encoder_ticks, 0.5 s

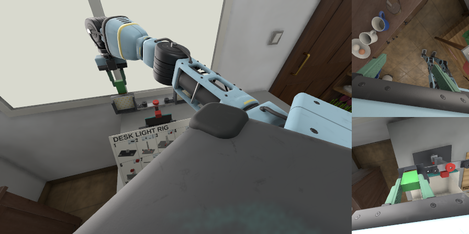R joints 108 19 -84 31 -94 102 44, 632 -293 1156, 0 -1 -100, -52 -86 1, 37. L joints 7 116 12 105 117 -91 18, 347 479 1214, 0 0 -100, 0 -100 0, 110. Torso joints 510. Base. Head -49 43. Camera 77 -61 1441, 48 -55 -68, -75 -66 0
3277,2259,1089,2405,982,3205,2547,37,2124,3366,2182,3238,3380,1008,2257,110,510,0,0,2048,1494,2538

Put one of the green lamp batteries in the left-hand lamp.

3265,2270,1089,2425,983,3193,2556,27,2125,3366,2182,3238,3380,1008,2257,110,510,0,0,2048,1494,2538
